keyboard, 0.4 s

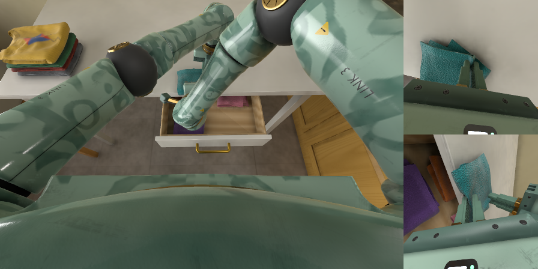R -31 484 370, 1 58 81, -2 -81 58, 9. L 15 479 466, -13 98 12, 99 14 0, 7. Base. Head 0 69. Camera 1292, 0 93 36, 100 0 0

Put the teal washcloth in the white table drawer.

R> x3 L> f1 x7
